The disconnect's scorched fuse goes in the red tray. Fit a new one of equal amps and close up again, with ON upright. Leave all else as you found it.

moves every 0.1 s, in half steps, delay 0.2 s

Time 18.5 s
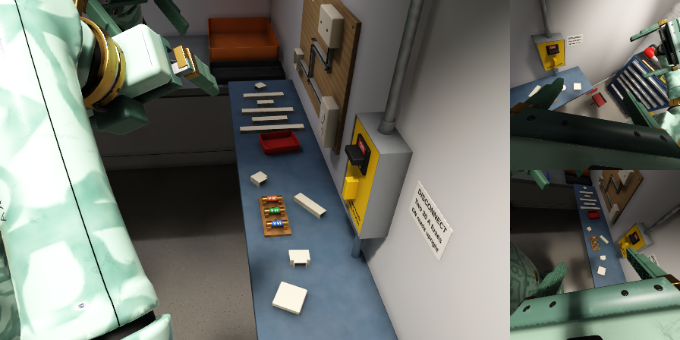C538 R475557353525563573591459504110e483571264 L464554401564554446440490420110e426577480

hold
B502500500
B507500500
R500500500 L500500500 B513500500
B519500500
B523500500
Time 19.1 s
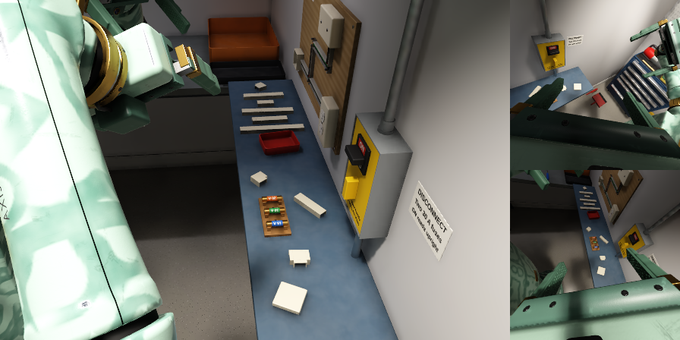C538 R476556353525563573591459504110e484571265 L465553401564554446440491420110e427577480

B524500500
B522500500
R498498499 B517500500
B511500500
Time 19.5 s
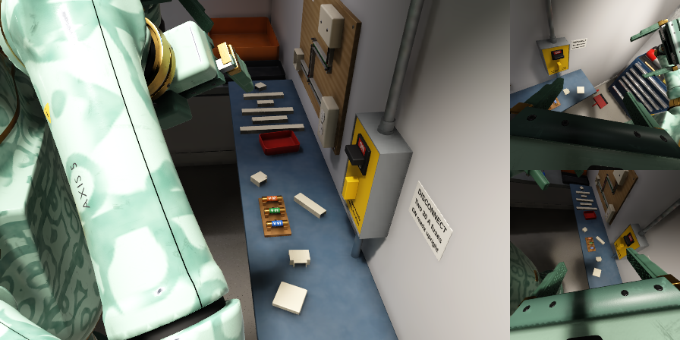C538 R485557356525563573591459504110e492571267 L474554404564554446440490420110e436577482

hold
hold
R499500497 L498500499
R515512496505502498500 L511506505499504497500
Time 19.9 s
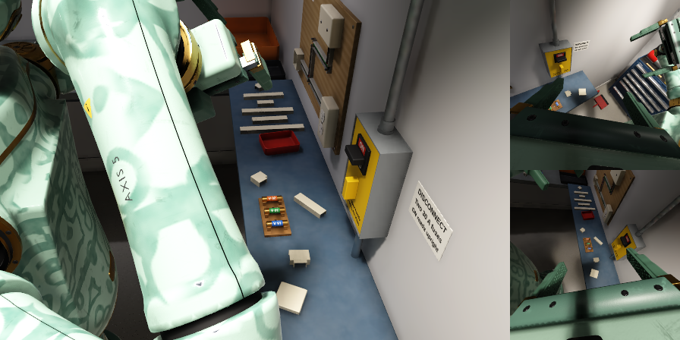C538 R490557357525564573591459504110e497571269 L479554405564554446440490420110e441577484

R536526492512502497500 L526514509495506496500
R555540485518504495500 L540522513492510492500
R562548477521506492500 L546528515491514490500
R566552474524508489500 L546532520489518486500
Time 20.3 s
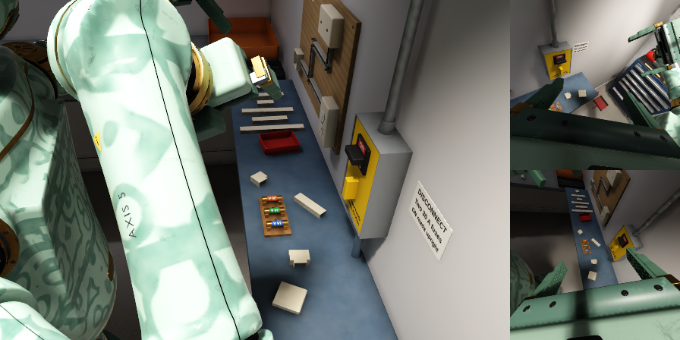C538 R493559356526560575591458502110e496576265 L481555406563553443438490422110e440581484

R564554473528508486500 L546536524487518485500
R561558470529508484500e419596441 L549540528483518484500
R557560468530510482500 L549542528482518481500
R555562469531510483500 L550544526480516480500
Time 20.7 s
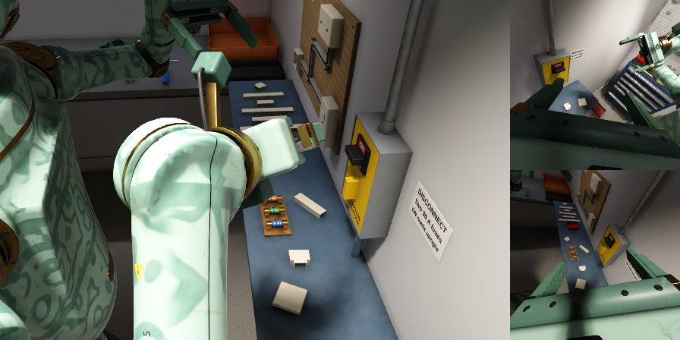C538 R508571350536541584586451488110e485595253 L492563411560541431427490432110e436597484

R550562470532510481500 L551548524479514478500
R548564471532512481500 L551552522477510477500
R545564472531514483500e412610527 L551554518476506479500
R541564476533516484500e415604544 L547552512479500482500
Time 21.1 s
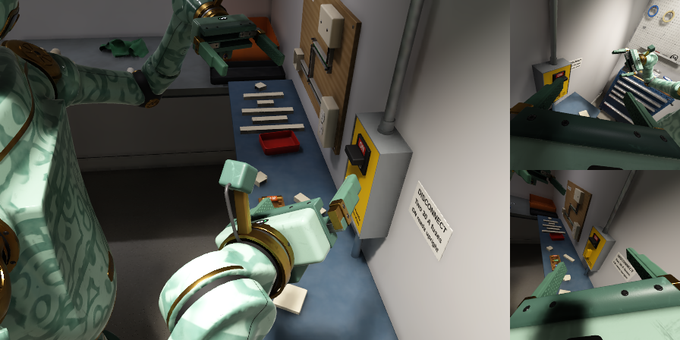C538 R519584343545516588577444470110e466614245 L502573416555521420419493442110e430615480

R537562479532516486500e421590551 L544550504481494483500
R533560484533518488500e430576555 L539546495484486487500
R530556487531520489500e440564557 L534540491489484491500
R518536493519514495500 L521522492493488495500e483506504
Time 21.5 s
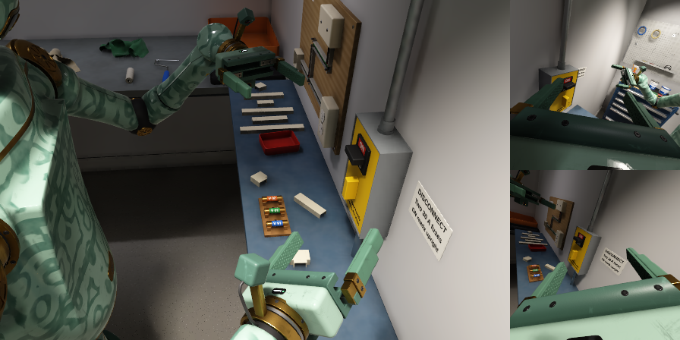C538 R528597338555491583566445450110e449635253 L512584418558502418418495442110e427630471

Le475464552
R499500502 L498498499e472438575
L498498499e475430572
L499500497500502500500e481428564
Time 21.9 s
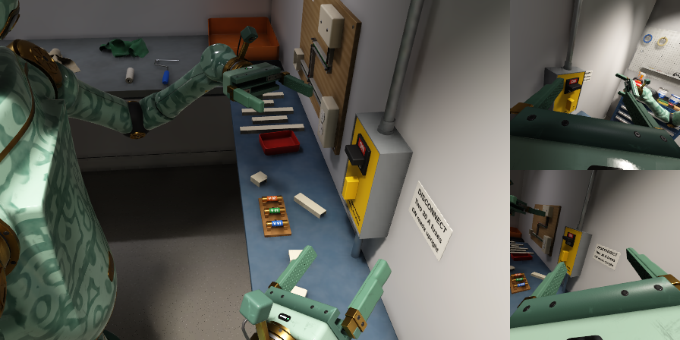C538 R531603337561479576560449438110e441644261 L516589417563497422422495437110e423632471

L499500497e485428555
Le489430545
L498498499e490432537
Le494438530
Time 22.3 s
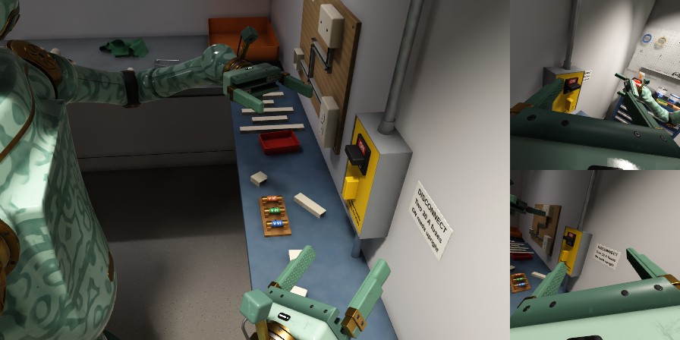C538 R531603337561480577560449438110e441644261 L516589416563497422422495437110e419618484

Le497444523
Le499450517
L498498499499500502500e499458513
Re503488484 Le499474506
